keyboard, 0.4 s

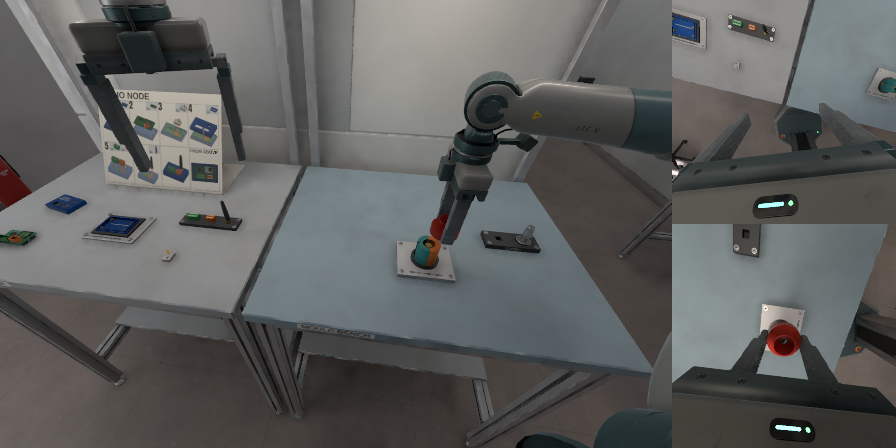R 235 394 428, 0 100 -1, -14 -1 -99, 58. L -217 197 376, 0 100 0, 97 0 25, 128. Camera 519, 0 67 75, 100 0 0

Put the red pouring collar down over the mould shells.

R> a8 f31 w5 x13
